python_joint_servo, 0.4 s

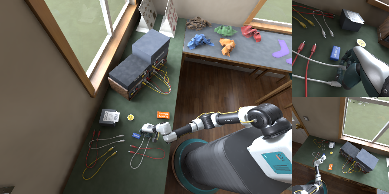R joints 7 20 87 -4 -58 66, 498 -412 15, 25 18 -95, 58 -82 0, 1, tips 18 35 106, 19 57 107, 6 45 62, -10 42 56, -22 42 51. Torso joints 366. Base. Camera 612 -210 1054, -22 -43 -88, -92 40 3
arm.servo_j([0.117, 0.348, 1.512, -0.062, -1.015, 1.150])
arm.gripper.move(0.001)
arm.move_thumb(0.018, 0.035, 0.106)
arm.move_index(0.019, 0.057, 0.107)
arm.move_middle(0.006, 0.045, 0.062)
arm.move_ring(-0.010, 0.042, 0.056)
arm.move_little(-0.022, 0.042, 0.051)
torso.move(0.366)
base.move(0.000, 0.000, 0.000)

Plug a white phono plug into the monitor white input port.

arm.servo_j([0.046, 0.524, 1.604, 0.316, -0.940, 0.815])
arm.gripper.move(0.000)
arm.move_thumb(0.018, 0.040, 0.103)
arm.move_index(0.020, 0.052, 0.105)
arm.move_middle(0.006, 0.044, 0.063)
arm.move_little(-0.021, 0.042, 0.051)
